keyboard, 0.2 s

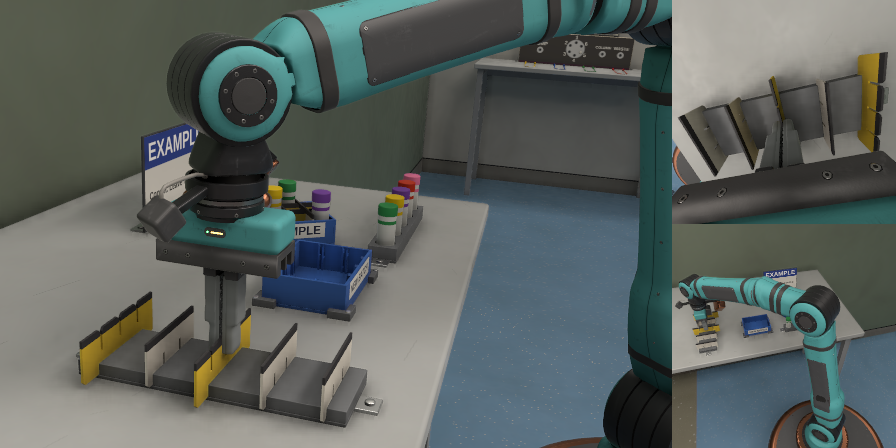R -84 299 604, 0 100 0, -97 0 26, 1. Camera 342, 2 29 96, 100 -6 0

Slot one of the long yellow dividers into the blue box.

> r8 x1
